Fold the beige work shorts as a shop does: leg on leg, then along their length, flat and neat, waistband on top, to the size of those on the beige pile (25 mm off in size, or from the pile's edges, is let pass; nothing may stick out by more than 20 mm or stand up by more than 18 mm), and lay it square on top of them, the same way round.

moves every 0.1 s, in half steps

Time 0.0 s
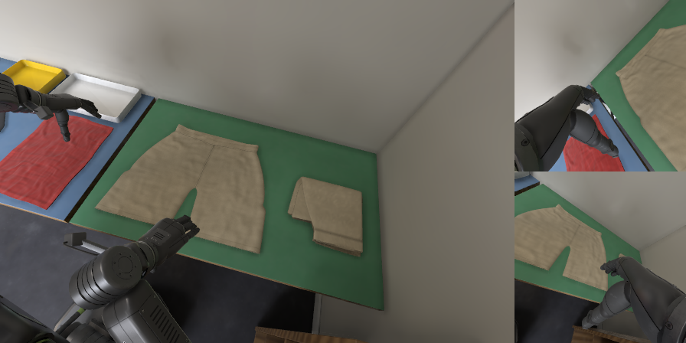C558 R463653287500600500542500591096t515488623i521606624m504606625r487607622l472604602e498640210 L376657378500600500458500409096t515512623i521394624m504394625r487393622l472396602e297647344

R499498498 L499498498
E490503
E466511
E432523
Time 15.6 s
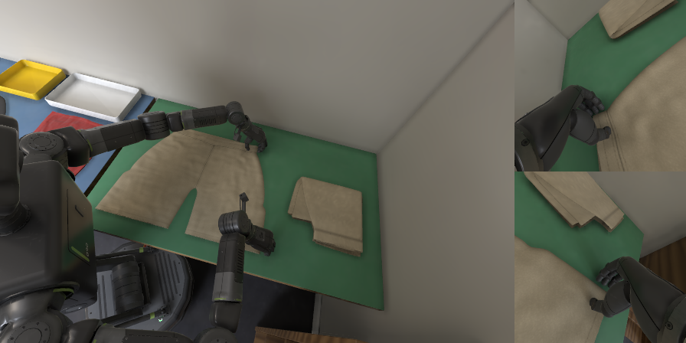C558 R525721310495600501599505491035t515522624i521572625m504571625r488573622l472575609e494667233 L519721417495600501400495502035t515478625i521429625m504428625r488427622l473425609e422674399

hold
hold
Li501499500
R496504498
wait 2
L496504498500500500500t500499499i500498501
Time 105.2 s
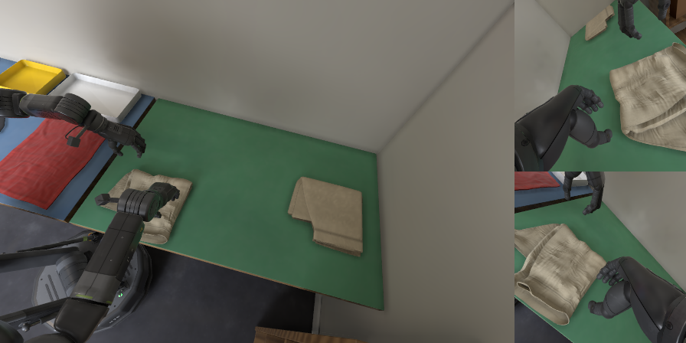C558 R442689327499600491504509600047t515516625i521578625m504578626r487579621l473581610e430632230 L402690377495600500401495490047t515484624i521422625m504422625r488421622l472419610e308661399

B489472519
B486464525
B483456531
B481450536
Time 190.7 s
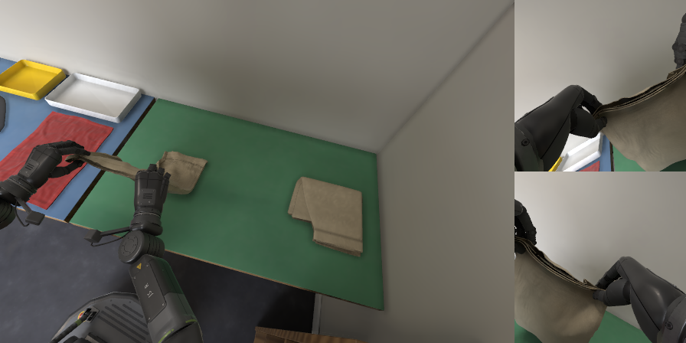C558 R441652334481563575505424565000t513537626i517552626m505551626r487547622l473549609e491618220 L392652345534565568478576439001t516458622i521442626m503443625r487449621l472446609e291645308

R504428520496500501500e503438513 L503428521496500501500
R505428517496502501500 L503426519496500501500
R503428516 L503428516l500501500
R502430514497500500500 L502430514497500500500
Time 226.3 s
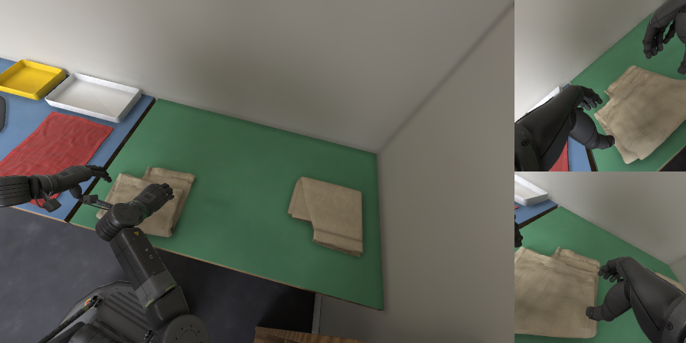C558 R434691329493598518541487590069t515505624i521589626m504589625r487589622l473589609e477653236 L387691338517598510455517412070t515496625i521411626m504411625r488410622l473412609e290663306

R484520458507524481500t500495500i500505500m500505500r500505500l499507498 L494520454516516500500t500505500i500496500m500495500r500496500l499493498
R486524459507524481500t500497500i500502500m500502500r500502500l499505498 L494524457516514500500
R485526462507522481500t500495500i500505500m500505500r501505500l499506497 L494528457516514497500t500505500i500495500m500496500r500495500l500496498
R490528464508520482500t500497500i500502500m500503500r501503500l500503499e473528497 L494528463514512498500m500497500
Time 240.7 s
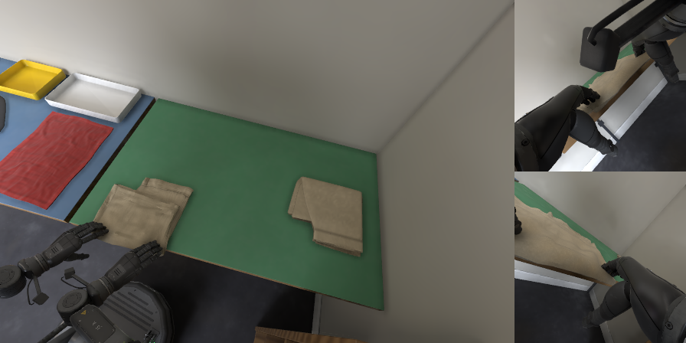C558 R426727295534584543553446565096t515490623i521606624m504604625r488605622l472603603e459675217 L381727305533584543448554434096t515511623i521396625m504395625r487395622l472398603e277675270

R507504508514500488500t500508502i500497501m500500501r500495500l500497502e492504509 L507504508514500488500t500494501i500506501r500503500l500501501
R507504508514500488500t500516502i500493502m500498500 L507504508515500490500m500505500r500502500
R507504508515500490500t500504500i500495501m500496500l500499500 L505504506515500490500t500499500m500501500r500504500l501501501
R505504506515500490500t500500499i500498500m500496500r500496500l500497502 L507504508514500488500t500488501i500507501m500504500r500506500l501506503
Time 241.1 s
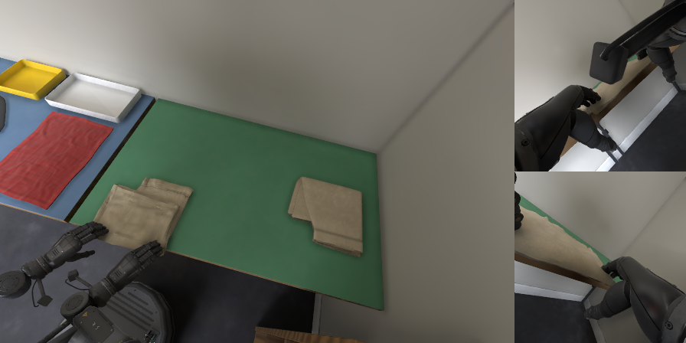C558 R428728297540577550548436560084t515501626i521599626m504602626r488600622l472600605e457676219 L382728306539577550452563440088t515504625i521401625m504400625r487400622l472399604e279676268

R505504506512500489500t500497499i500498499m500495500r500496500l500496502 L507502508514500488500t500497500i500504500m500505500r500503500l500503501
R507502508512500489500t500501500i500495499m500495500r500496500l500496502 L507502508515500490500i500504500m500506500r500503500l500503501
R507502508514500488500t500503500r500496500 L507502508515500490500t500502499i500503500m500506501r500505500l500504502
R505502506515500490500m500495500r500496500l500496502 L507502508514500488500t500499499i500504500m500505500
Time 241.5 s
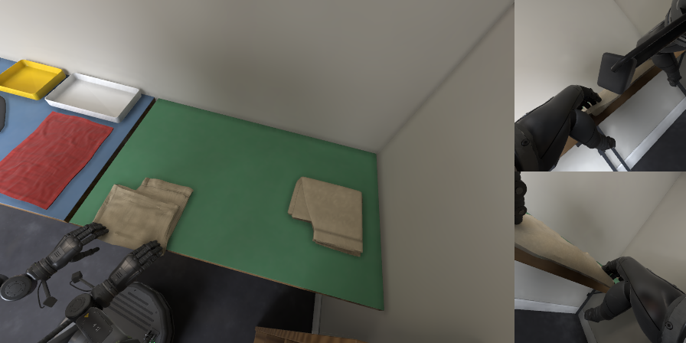C558 R429728298547567558542426552079t515500625i521593626m504595625r488595622l472595607e455677220 L384728308546567559458574448078t515500625i521406626m504406625r487407622l473407608e282678268

R504502507515500490500t500502500i500494499m500495500r500496500l500496502 L507500508514500488500t500497500i500504500m500505500r500505500l500503501
R505500506513500491500t500502500i500497500m500495500r500496500l500496501 L505500506512500489500t500496500i500503500m500505500l500503501
R504498505511500491500t500503500i500496500m500495500r500496500l500496501 L505498506512500492500t500496500i500504500m500505500r500505500l500505501
R504498505509500492500i500496500m500495500r500496500l500497500 L504498505510502494500i500504500m500505500
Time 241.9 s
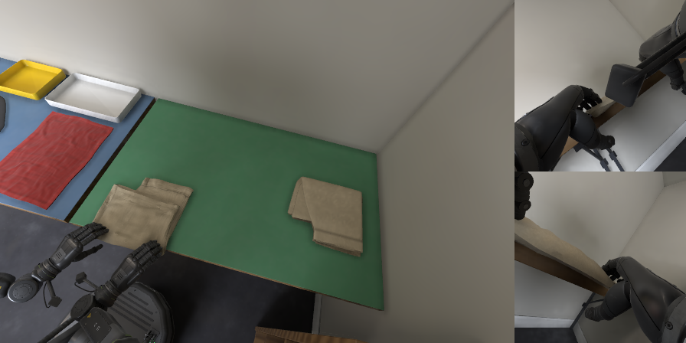C558 R430728299550559563537419546073t515503625i521590626m504590625r488591622l473588609e452678221 L385728309550559563463581454070t515496625i521410626m504412625r487412622l473410609e285679269

R504496505508500493500t500505500m500495500r500495500l500499499 L504496505506502495500t500497500m500505500r500505500l500505500
R504494505506500495500t500508500i500496500m500495500r500495500l499501499 L504494505506500495500t500496500i500504500m500505500r500504500
R504494505505500496500t500505500i500496500m500495500r500495500l499502499 L505494503506500495500t500496500i500504500m500505500r500505500l500504500
R504496505505500496500i500496500m500495500r500495500l499503498 L505496503506500495500t500496500i500504500m500504500r500504500
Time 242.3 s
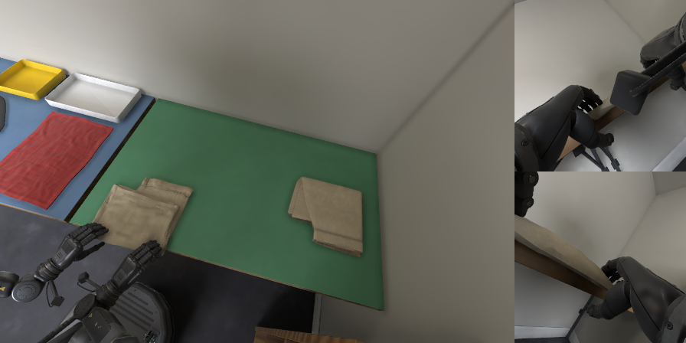C558 R431727300553552566533415541059t515510625i521585626m504584626r488584622l473582611e451679222 L386727310553552566467585459059t515491625i521416626m504418625r487418622l473417609e286680270

R504496505507500496500t500503500i500496500m500495500r500495500l499501498 L504496505505500496500t500496500i500504500m500505500r500505500l500505500
R503496503506500495500i500495500m500495500r499495500l499508498 L503496503505500496500t500496500i500505500m500504500
R503494503506500495500t500505500i500495500m500494500r499495500 L503494503506500495500t500496500m500505500r500505500l500504500
R503494503506500495500i500495500m500495500r500495500 L503494503506500495500t500496500i500505500m500504500r500504500l500503500
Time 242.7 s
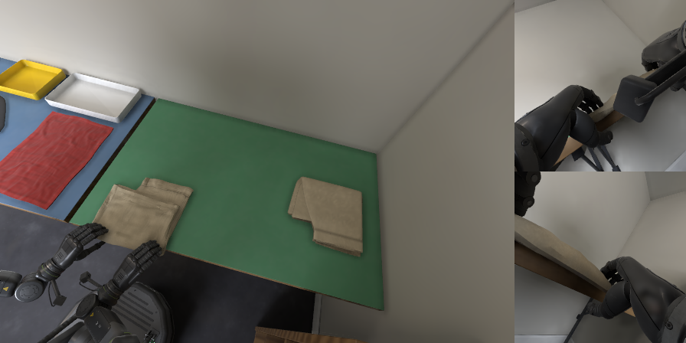C558 R431726301555548569530412537050t515513625i521579626m504577626r487578622l472589609e449679222 L386726310555548568470588463049t515486625i521421626m504423625r488423622l473422609e288680270

R505494503506500495500t500506500i500495500m500494500r500495500 L503494503505500496500t500493500i500505500m500505500r500505500l500505500
R504492502i500494500r500495500 L503492503503500497500t500495500i500506500m500504500r500504500
R501490502t500506500i500494500m500494500r500494500 L503490503t500495500i500506500m500505500r500505500l500505500
R501488502t499505500i500494500r500495500 L503486503t500495500i500506500m500504500r500504500
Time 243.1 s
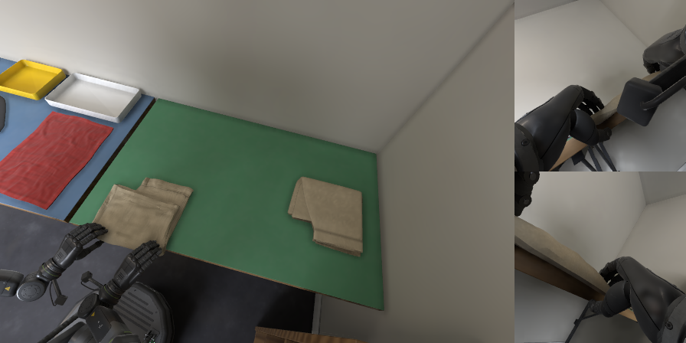C558 R432724301556545570528410535038t516519625i521572626m504571626r487572622l472590609e450679222 L387724311556545570472589465037t515480625i521428626m504429626r488429622l473427609e288680271

R503486500498500501500t499505500i500494500m500494500r500494500 L501484502498500501500t500495500i500506500m500505500r500505500l500505500
R503484500497500503500t500505500i500495500 L503484500t500495500i500505500m500504500
R501484502t500506500i500494500m499495500r500494500 L503486500497500503500t500495500i500506500m500505500r500505500l500505500
R502484506497500503500t500506500r500496500 L503486503495500504500t500495500m500504500l500504500
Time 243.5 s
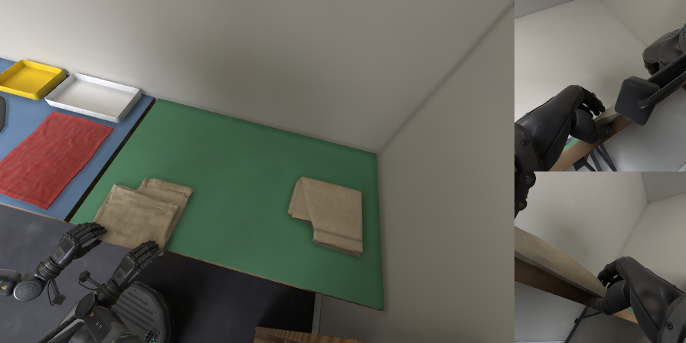C558 R432721301555546569529411536025t515525625i521566626m504565626r487566622l472590609e452678222 L387721311556546569471589464025t515475625i521434626m504434626r488434622l473432609e287679271

R505484509495502504500t500506500i500494500m500495500r500495500 L502484509495500504500t500494500i500506500m500505500r500505500l500505500
R506484513492502507500t500506500 L505484514494500505500t500494500m500504500r500504500l500504500
R506484516491500508500t500506499i500494499m500494499r500495500 L506484516492498507500t500495500i500505500m500506500r500505500l500505500
R506488513t500507499 L505488512494500505500t500494500
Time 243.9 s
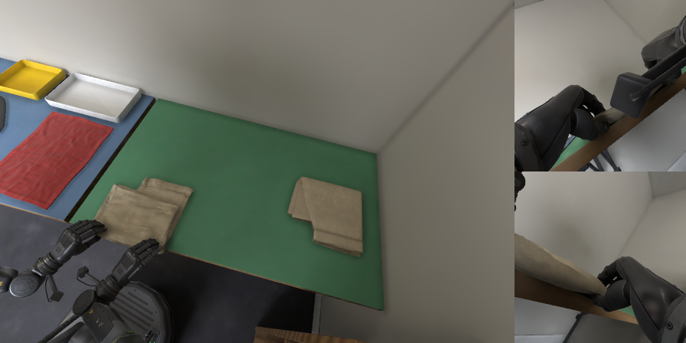C558 R433718303554552567533414540015t514530625i521560626m504560626r487560622l472590609e455676222 L388718313553551567468586460013t515468625i521440626m504440626r488440622l472438609e284678272

R505492509t502513496i500494498r500493500 L502492506497500503500t500491498i500506499m500503499r500507500l500507500
R504496505500500500500t503523492i499490497m500496498 L501496504498500501500t501481493i500511496m500505497r500507500l500507500
Rt503523491i499489496m501495497l501499500 L501500502t503474489i499516494m500508497r500507500l500507500
Rt502512496i500494498m501497499l501500500
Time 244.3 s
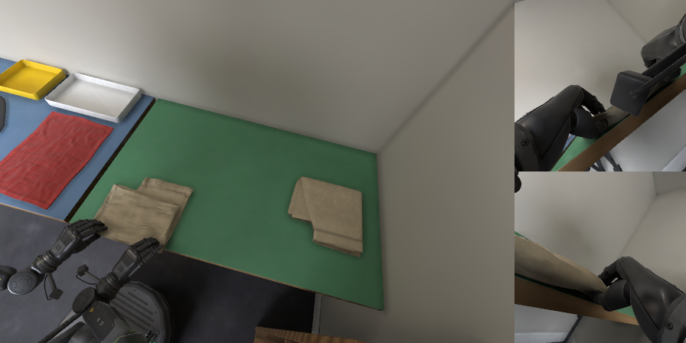C558 R433718304553553566533415541005t515537623i520557625m504557625r487555622l472590609e456676222 L388717314553553566467585459005t516463624i521443626m504443625r487446623l472446609e284678272

Rt501508497i500495498m500498499r500498499 Lm500507497
Rl500499500
Rt501509497m500498499l500499500 Lt503475490i500516494m500507497
hold
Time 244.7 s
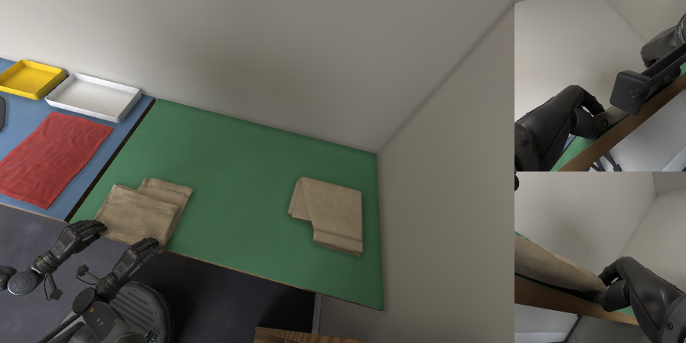C558 R433718304553553566533415541006t515536623i521557625m504557625r487554622l472589609e456676222 L388718314553553566467585459004t515463624i520443626m503444625r487447623l472448609e284678272

Rl500499500 Lr500503499l500501500
Lt503475489i500517493
Lm501508496
Rl501499500 Lr501503499
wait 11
R501494502498500501500 L503494503498500501500
R501488504496500501500 L501486504496500501500
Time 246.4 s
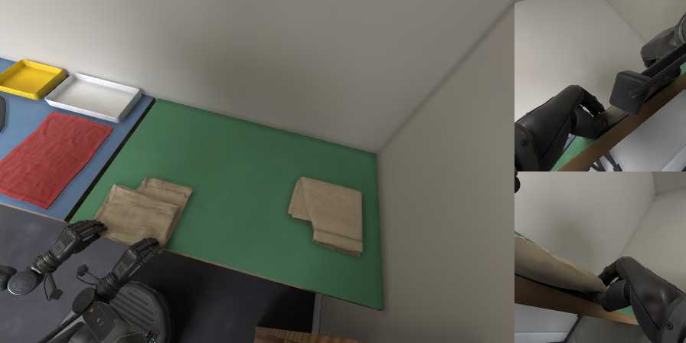C558 R433717304553553566533415541006t515536623i521557625m504557625r487554622l472587609e456676222 L388717314553553566466585458004t516463624i521443626m504444625r487448623l472449609e284678272

R504480507494500502500 L501480507494500500500
R502476509494500502500 L501476507494500500500
R502472509493500501500 L502472509493500501500
R502468509493500501500 L502468509491500502500
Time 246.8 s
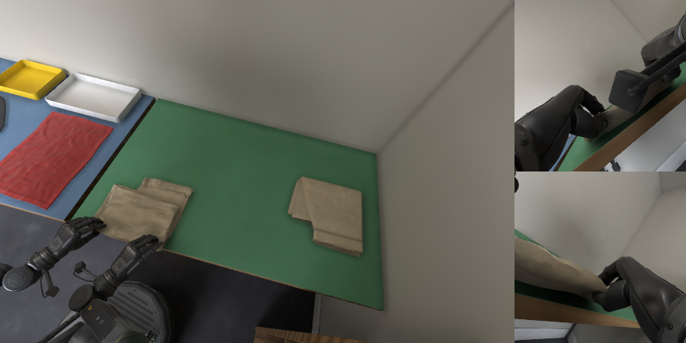C558 R433713305552557564534418545006t515536623i521557625m504557625r487554622l472587609e459674222 L388713315553556564466583455004t516463624i521443626m504444625r487448623l472449609e281677272

R504464510491500502500 L504464510491500502500
R505462512490500504500 L504462510491500502500
R505460512489500502500 L503460513489500502500
R503460513489500502500 L503460513489498502500
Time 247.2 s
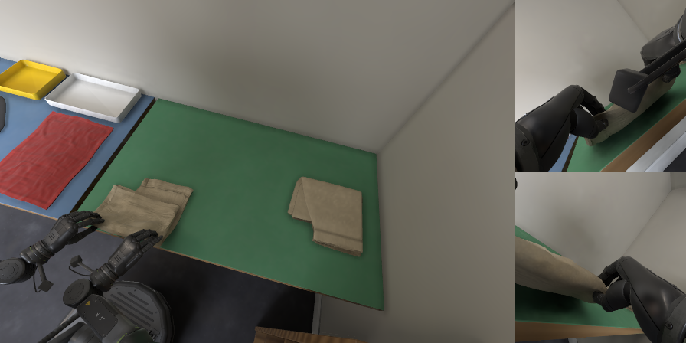C558 R434706307551562559536422551006t515536623i521557625m504557624r487554622l472587609e462672223 L389706317551562560465579449004t516463624i521443626m504444625r487448623l472449609e279675273

R503460513489500502500e518484514 L505458514489498502500
R503460513489500502500 L503458513489500502500
R503460513490500504500 L503460513489500502500e493490522
R503462513490500504500 L502462511490500504500
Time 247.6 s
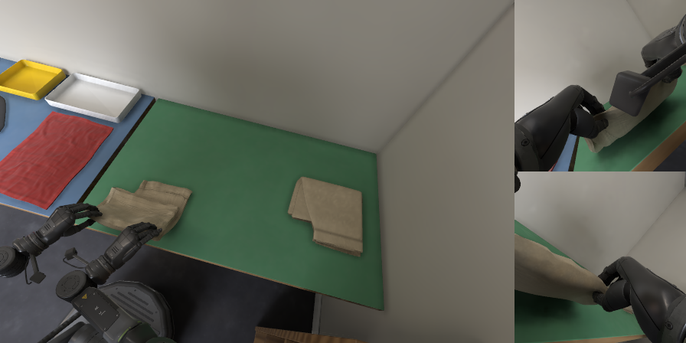C558 R434698310550567554537427557006t515536623i521557625m504557625r487554622l472587609e465669225 L389698319550567554464573443004t516463624i521443626m504444625r487448623l472449609e278674276

R505464512491500502500 L502464511491500502500
R504466510491500502500 L502466511491500502500
R502470509491500502500 L502470509491500502500
R501474507493500501500 L502472509493500501500
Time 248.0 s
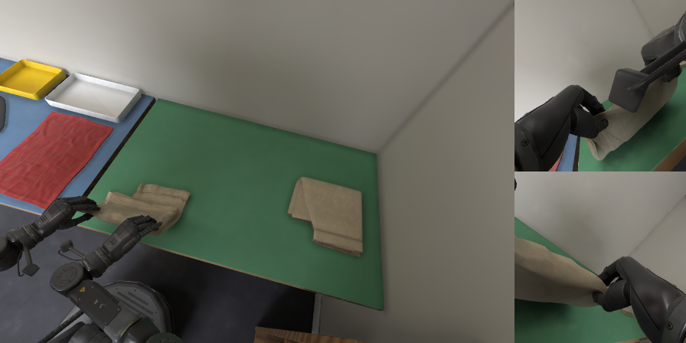C558 R435692311549571550538431561006t515536623i521557625m504557624r487554622l472587609e467667227 L390692321549571550463570439004t516463624i521443626m504444625r487448623l472449609e277672280

R502478506494500500500 L502478506493500501500
R502482506496500501500 L501484504
R501488504 L501488502
L501494502
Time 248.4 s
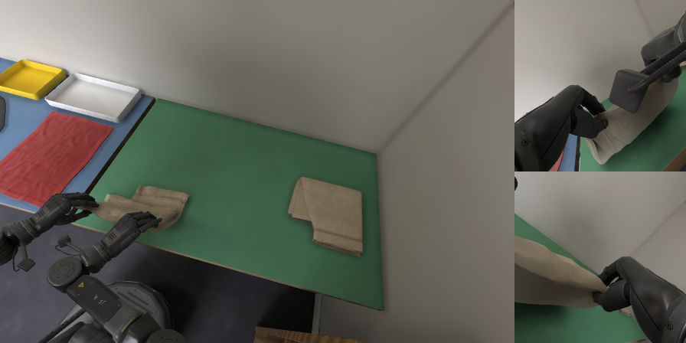C558 R435688313548574547539434564006t515536623i521557625m504557624r487554622l472587609e468666229 L390688322549573548462567436004t516463624i521443626m504444625r487448623l472449609e278672282

hold
hold
L500498500498500501500
hold
hold
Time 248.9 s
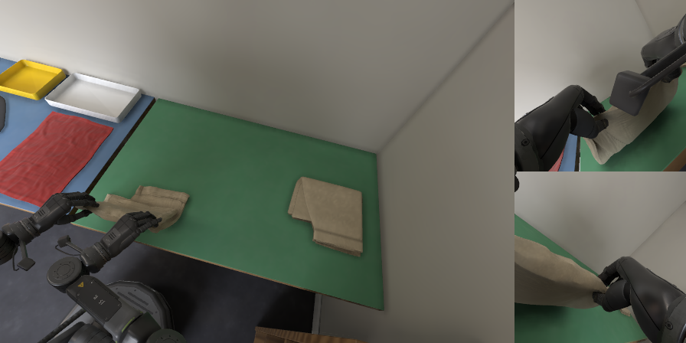C558 R435688313549574547538433564006t515535623i521556625m504557625r487554622l472587609e467666229 L390688322548574547462566436004t516463624i521443626m504444625r487448623l472449609e278671282

hold
hold
R501494502497500500500 L501494502
R501488504496500501500e506490510 L501490504497500500500
R502482509494500502500 L502484509493500501500
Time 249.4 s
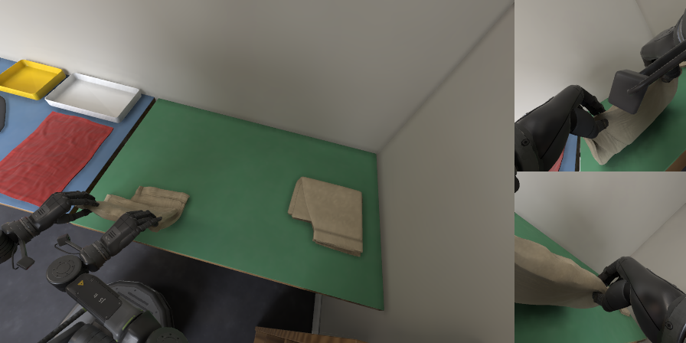C558 R435687313548575546539435565006t515535623i521556625m504557624r487554622l472587609e468666230 L390687323548574546462565435004t516463624i521443626m504444625r487448623l472449609e278671283

R502482509494500502500 L501482510493500501500
R504480510493500501500 L502478511494500502500
R504478510491500502500 L502478511491500502500
R503474513490500504500 L503474513490500504500
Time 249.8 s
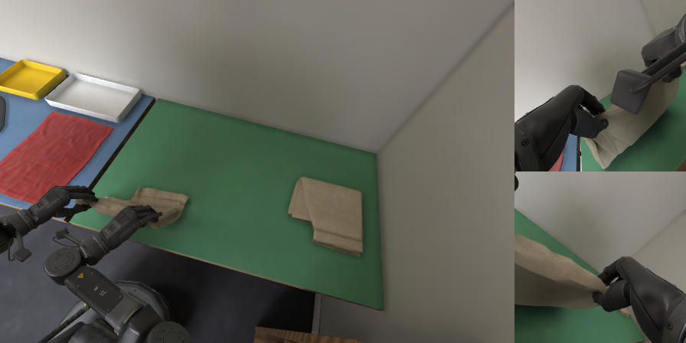C558 R436683315547578542540439569006t515535623i521556625m504557624r487554622l472587609e468664232 L390683325547578542461561431004t516463624i521443626m504444625r487448623l472449609e279670286

R503472513489500502500 L503472513489500502500
R503470516489500502500 L503470513489500502500
R505468514489500502500 L503470513487500503500
R505468514487500503500 L503468516487500503500
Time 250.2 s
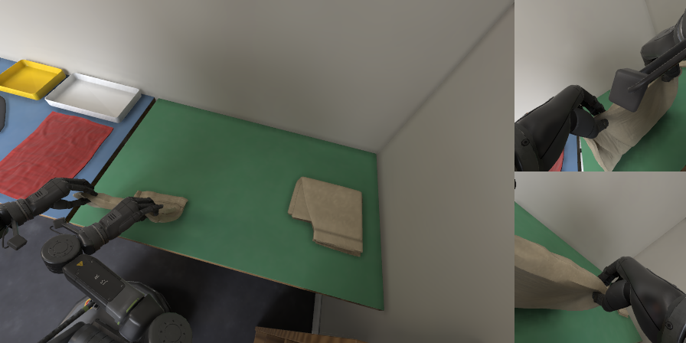C558 R436678318546582535541446574006t515535623i521556625m504557624r487554622l472587609e468662236 L391678328546582535460554426004t516463624i521443626m504444625r487448623l472449609e281668292

R503466516487498503500 L505466517487500503500e513480542
R505464517486498505500 L505464517487500503500
R505464517484500503500e501478534 L503466516486500505500
R503464516484500503500t501511497e499476535 L503464516484500503500
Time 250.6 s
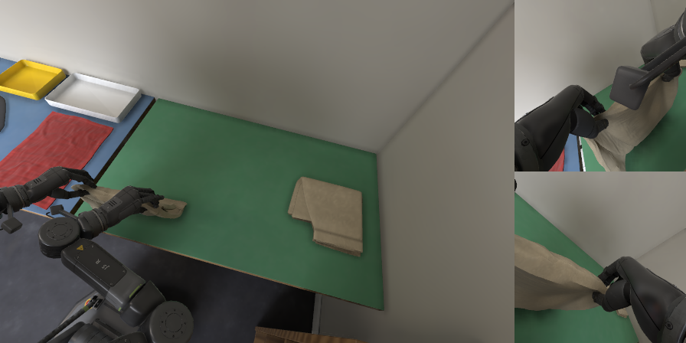C558 R437671321543586526541455579006t515536623i521556625m504557624r487554622l472587609e468658242 L392671331543586527458545421004t516463624i521443626m504444625r487448623l472449609e284664300

R503464516484500503500t501510497 L503464516484500503500
R506466516484500503500 L503464516484500503500
R505464514484500503500 L505464514483500505500
R503464516484500503500 L505464514483500505500
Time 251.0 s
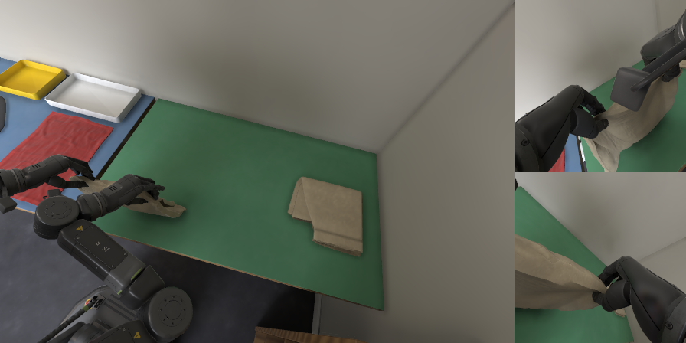C558 R438665325541590516542466584006t515536624i521557625m504557624r487554622l472587609e467654249 L393665334541590516458535416004t516463624i521443626m504444625r487448623l472449609e287660307

R505466514484500503500 L505466514484500503500
R505468514484500503500 L503466516486500505500
R503468513486500505500 L503468513486500505500
R502468511486500505500 L503470513486500505500
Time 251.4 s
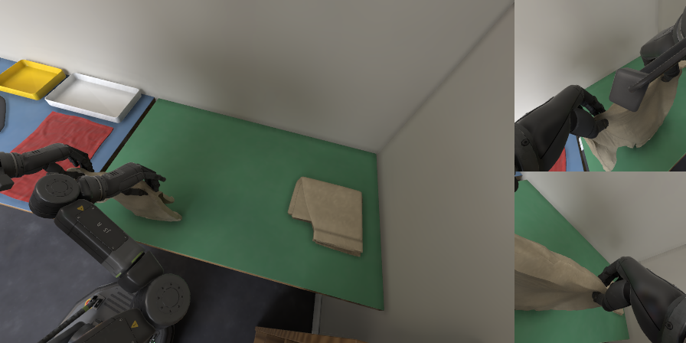C558 R439659328539592506543477587006t515536624i521557625m504557624r487554622l472587609e466650255 L393659337539592506457524413004t516463624i521443626m504444625r487448623l472449609e292655313

R504470510487500503500 L502472511484500503500
R504472510486500502500 L502472511486500502500
R504474510487500503500e496472525 L502474509487500503500
R501476510489500502500e508454525 L502476509490500504500
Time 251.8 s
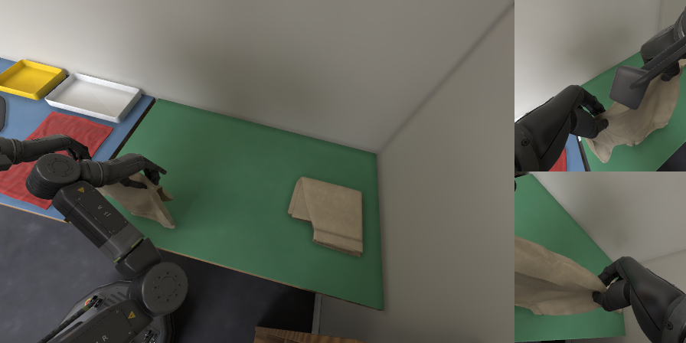C558 R439654330536593496543486589006t515536624i521557625m504557624r487554622l472587609e464645261 L394654340537593497456514411004t516463624i521443626m504444625r487448623l472449609e295652317

R502478509489500502500t501512496i500494498m500498499e520440523 L504478507490500504500
R504480505491502502500t501511496e516450518 L502480506491500502500
R503482503493502504500t501513496i500493498m500497499l500499500e506466513 L501482504491500502500
R503484503494500502500t501511496i499494498m500498499e501476510 L500484503493500501500
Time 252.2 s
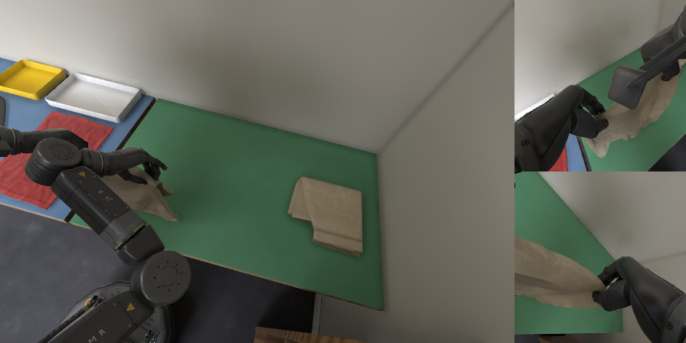C558 R439651331535593491544492589006t516536624i521557625m504557624r487554622l472586609e467635264 L394651341535593491456508411004t516463624i521443626m504444625r487448623l472449609e298649320

R501486504494498502500e502478509 L501486502493500501500
R500492500496500501500t501509497i499495498 L500492500
hold
Lt502474489
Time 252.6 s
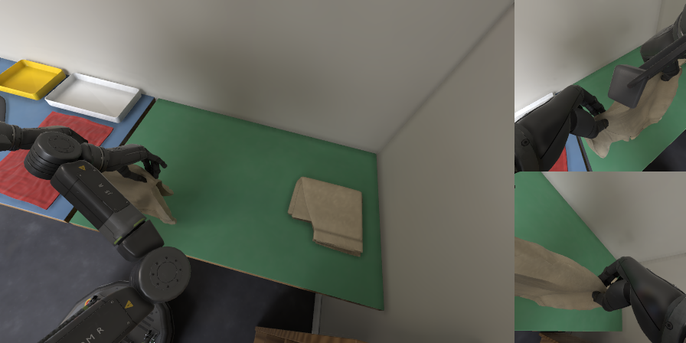C558 R439649332535593488544495590006t516536624i520557625m504557624r487554622l472586609e467632266 L394649341535593488456505410004t516463624i521443626m504444625r487448623l472449609e299648321

R500498497
hold
hold
hold
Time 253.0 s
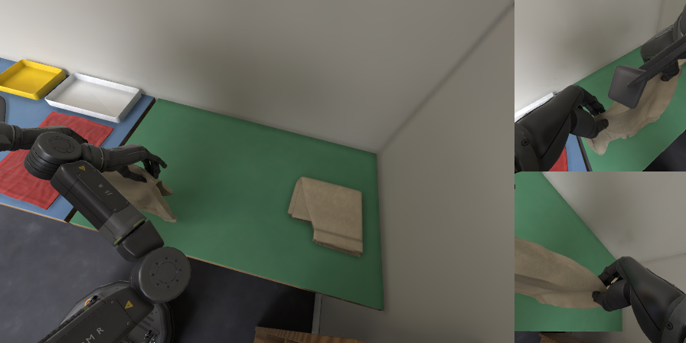C558 R439649332535593488544495590006t516536624i520557625m504557624r487554622l472586609e467632266 L394649341535593488456505410004t516463624i521443626m504444625r487448623l472449609e299648321

R500496494 L500496497
hold
hold
hold
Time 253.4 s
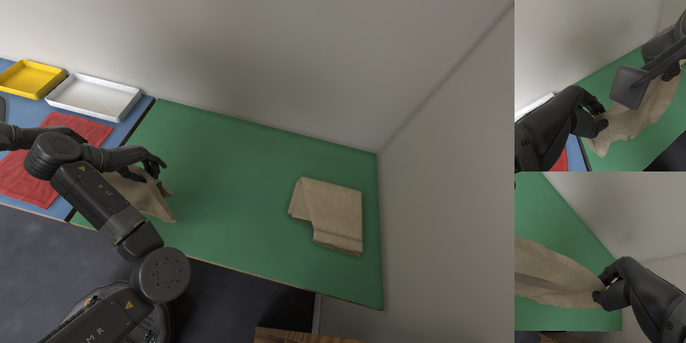C558 R439649331535593488544495590006t516536624i520557625m504557624r487554622l472586609e467632266 L394649341535593488456505410004t516463624i521443626m504444625r487448623l472449609e299648321

hold
L500496497
hold
hold
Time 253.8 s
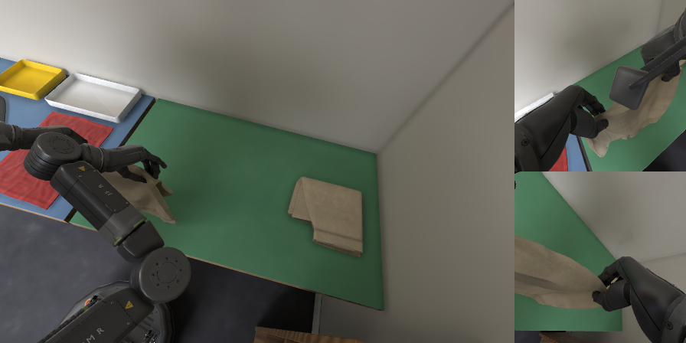C558 R439649332535593488544495590006t516536624i520557625m504557624r487554622l472586609e467632266 L394649341535593488456505410004t516463624i521443626m504444625r487448623l472449609e299648321

hold
hold
hold
hold
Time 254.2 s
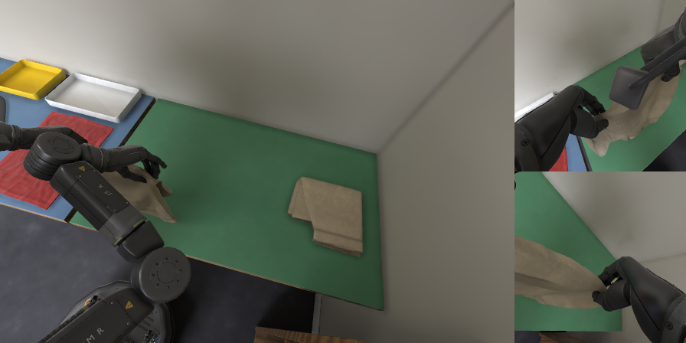C558 R439649331535593488544495590006t516536624i520557625m504557624r487554622l472586609e467632266 L394649341535593488456505410004t516463624i521443626m504444625r487448623l472449609e299648321

hold
hold
hold
hold
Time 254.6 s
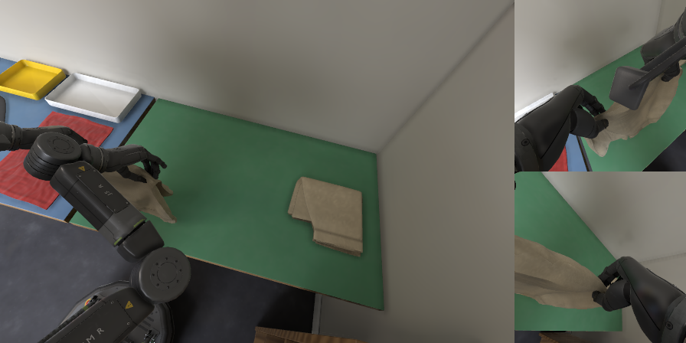C558 R439649332535593488544495590006t516536624i520557625m504557624r487554622l472586609e467632266 L394649341535593488456505410004t516463624i521443626m504444625r487448623l472449609e299648321

hold
hold
hold
hold
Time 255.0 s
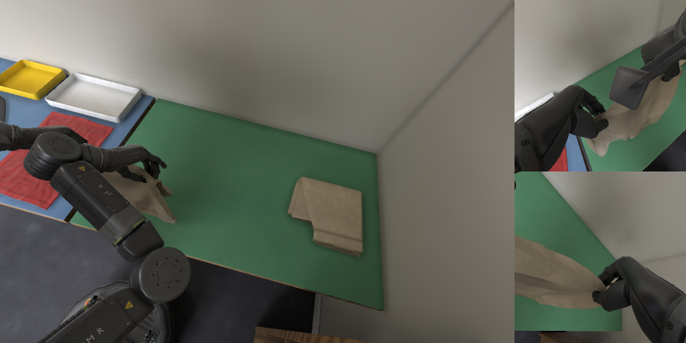C558 R439649332535593488544495590006t516536624i520557625m504557624r487554622l472586609e467632266 L394649341535593488456505410004t516463624i521443626m504444625r487448623l472449609e299648321

hold
hold
hold
hold
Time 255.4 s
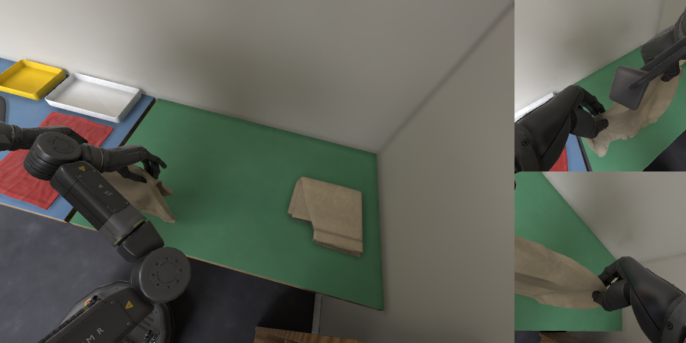C558 R439649332535593488544495590006t516536624i520557625m504557624r487554622l472586609e467632266 L394649341535593488456505410004t516463624i521443626m504444625r487448623l472449609e299648321

hold
hold
hold
L502498496
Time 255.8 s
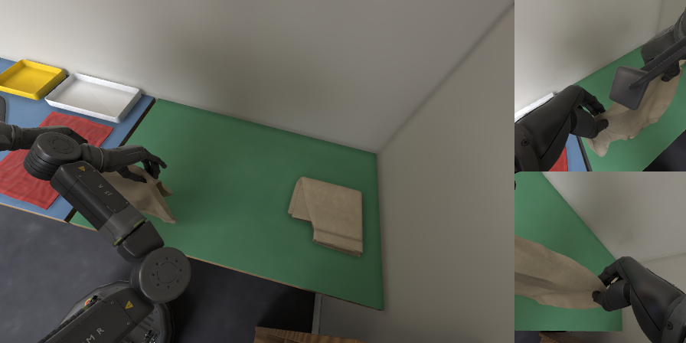C558 R439649332535593488544495590006t516536624i520557625m504557624r487554622l472586609e467632266 L394649341535593488456505410004t516463624i521443626m504444625r487448623l472449609e299648321

R506496498497498500500 L505498493498498501500
R510496496496498501500 L511496491496498501500
R517496495494498502500 L516496491493498501500
R519498494493496501500e513490494 L518498490491496502500
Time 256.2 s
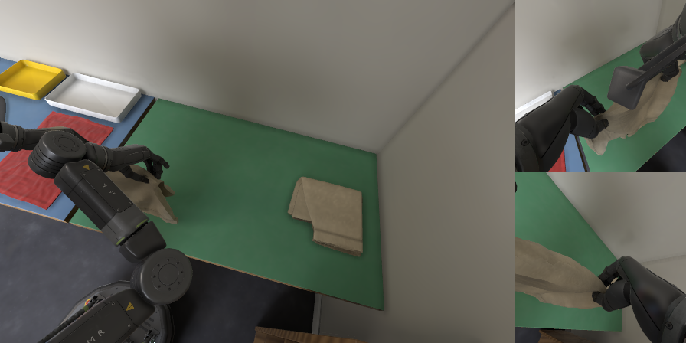C558 R442649331534593485543499590006t516536624i520557625m504557624r487554622l472586609e468632265 L396649340534593485457502410004t516463624i521443626m504444625r487448623l472449609e302648322

R522498494491496502500e517482493 L519498488490496504500
R523496493491496502500e517480493 L521496487490496504500
R524496495489496502500t501512496i500493498l500499500e517478493 L523496487489496502500
R526498493489496502500t500510497i500495499m500498500e519478491 L527498485489496502500
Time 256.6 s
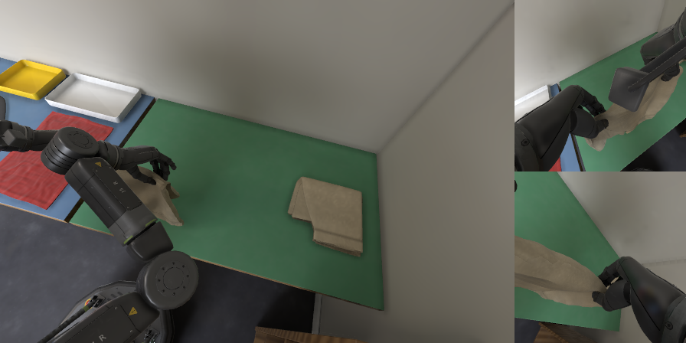C558 R446649330533592479540506592006t516536624i521557625m504557624r487554622l472585609e471628263 L401649338533592479460494409004t516463624i521443626m504444625r487448623l472449609e308648323

R527498492487496503500t500511497i500494498e520472490 L527498485489494502500
R530498492486494502500t501513495i500493497m500497499e523468487 L528498483487494503500
R532496494486494502500t500511497i500493498r500498500e523462487 L531496484486494502500
R535498491484494503500t501513495i500492497l500499500e522460489 L532498482483494502500
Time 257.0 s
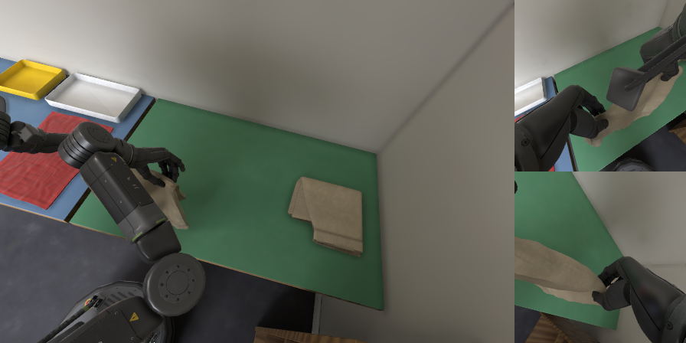C558 R452649329533590472537515592005t516537624i521557625m504557625r487554622l472585609e476622261 L406649335532591473463486408004t516463624i521443626m504444625r487448623l472449609e316648324

R535496491484494503500t501516495i499490497m500496499e519458491 L532496482483494502500
R536496490483494502500t501519493i499489496m500495498e518462490 L534498478483494502500
R536496490483494502500t501521492i499488496l500499500e512474492 L535498480483494502500
R537496491483494502500t502524490i499486495m501494498 L535498480481492503500
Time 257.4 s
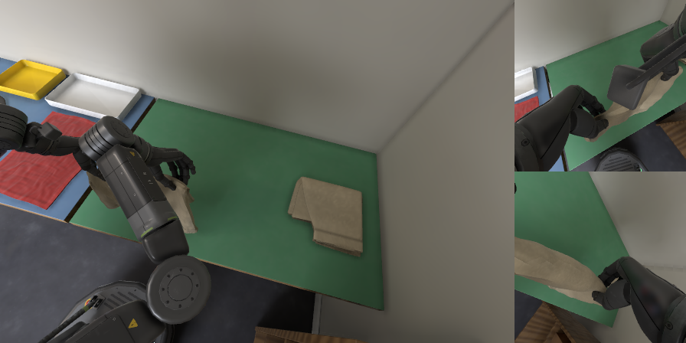C558 R459649327533587463532526591004t516537624i521557625m504556625r487553622l472583609e480615259 L413649331533587463468474409004t516463624i521443626m504444625r487448623l472449609e325647323

R539498490480492502500t501520492i500488496m501495498 L537498478481492503500
R539498490480492502500t500513495i500491497m500497499r500498500 L538498477480492502500e541492496
R540498488480492502500t500510497i500493498 L538498477480494502500e533486501
R540498488482494500500 L538498477482494500500e527478506
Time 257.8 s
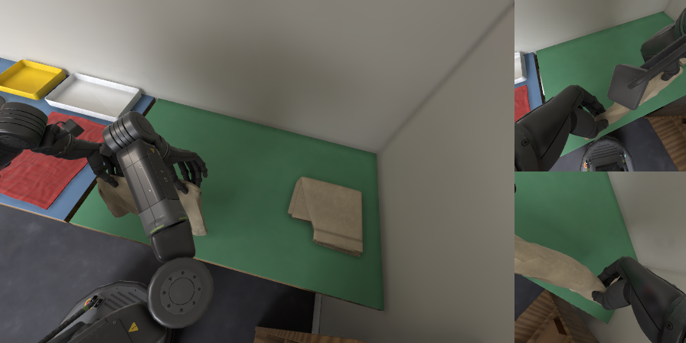C558 R469649325534581452526541587005t517536624i521557626m504556625r487552622l472583609e481613258 L423649326533581452473459413004t516463624i521443626m504444625r487448623l472449609e334646323

R539498487480492499500 L540498476480492499500e525476507
R539498487479492500500t500512496r501498499 L539500474479492500500e525474507
R539498487479492500500i499492497 L539498474479492500500e524476506
R539498487479492500500 L539498474479492500500e524474506
